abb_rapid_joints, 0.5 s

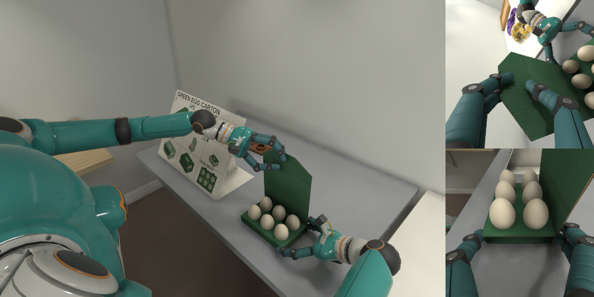R joints 48 45 -20 59 110 -82 -3, 544 -228 26, 5 86 -51, 100 -2 6, 108, tips 0 -64 146, 12 62 147, -12 62 147. L joints 75 32 -49 93 64 -37 15, 574 -132 225, 40 -83 -38, -34 25 -91, 17, tips 0 18 146, 12 -17 147, -12 -16 147. Torso joints 461. Base. Camera 89 -478 644, 54 65 -54, 74 -67 -6
T_ROB_R: MoveAbsJ [47.7,45.0,-19.8,58.7,110.1,-82.1,-3.1], vmax, fine, tool0;
T_ROB_R: g_MoveTo 108.3;
T_ROB_R: Set_thumb [0.0,-63.6,146.2];
T_ROB_R: Set_index [11.5,61.6,147.2];
T_ROB_R: Set_middle [-11.5,62.1,146.6];
T_ROB_L: MoveAbsJ [74.7,32.4,-49.3,93.0,64.1,-37.2,15.0], vmax, fine, tool0;
T_ROB_L: g_MoveTo 17.5;
T_ROB_L: Set_thumb [0.0,17.8,145.6];
T_ROB_L: Set_index [11.5,-17.0,146.9];
T_ROB_L: Set_middle [-11.5,-16.4,146.6];
Set_torso [460.7];
Set_base [0.0,0.0,0.0];

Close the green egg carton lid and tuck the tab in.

T_ROB_R: MoveAbsJ [47.6,45.0,-19.8,58.8,110.1,-82.1,-3.0], vmax, fine, tool0;
T_ROB_R: g_MoveTo 93.4;
T_ROB_R: Set_thumb [0.0,-48.4,148.2];
T_ROB_R: Set_index [11.5,49.4,149.0];
T_ROB_R: Set_middle [-11.5,44.3,148.5];
T_ROB_L: MoveAbsJ [77.8,30.8,-47.0,80.6,97.1,-42.3,-17.8], vmax, fine, tool0;
T_ROB_L: g_MoveTo 17.8;
T_ROB_L: Set_thumb [0.0,18.1,144.9];
T_ROB_L: Set_index [11.5,-18.5,147.5];
T_ROB_L: Set_middle [-11.5,-16.6,146.1];
